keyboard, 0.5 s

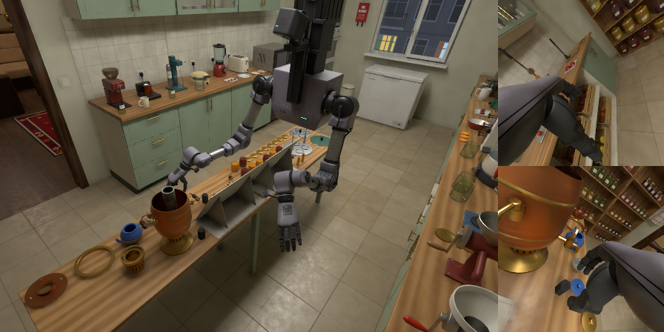R -353 943 1141, 1 100 -4, -86 -1 -50, 53, tips 15 13 124, 24 81 125, 5 81 125, -11 40 67, -27 38 59. L 168 797 704, 17 97 -19, 12 17 98, 96, tips 15 12 123, 26 -105 124, 5 -106 125, -16 -106 122, -40 -102 103. Base. Camera 1117, 2 55 83, 100 -4 0

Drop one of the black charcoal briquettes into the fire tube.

R> a29 f74 s13 i2 e1 j1 middle 0 -1 0
